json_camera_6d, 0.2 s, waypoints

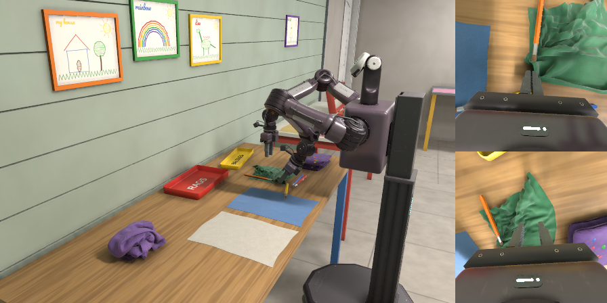R 218 12 1948, 0 95 31, 59 -25 77, 30. L 263 139 1798, -46 72 52, 49 -28 82, 2. Base. Camera 1486, 0 -95 -31
{"right": {"position": [0.218, 0.012, 1.948], "rotation": [-0.806, -0.186, 0.562, 0.592, -0.254, 0.765], "gripper": 0.030}, "left": {"position": [0.263, 0.139, 1.798], "rotation": [-0.742, -0.631, 0.227, 0.492, -0.282, 0.824], "gripper": 0.002}, "base": [0.000, 0.000, 0.000]}

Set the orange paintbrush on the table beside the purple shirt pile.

{"right": {"position": [0.218, 0.012, 1.948], "rotation": [-0.806, -0.186, 0.562, 0.592, -0.253, 0.765], "gripper": 0.030}, "left": {"position": [0.287, 0.144, 1.784], "rotation": [-0.743, -0.630, 0.227, 0.491, -0.281, 0.825], "gripper": 0.000}, "base": [0.026, 0.000, 0.000]}
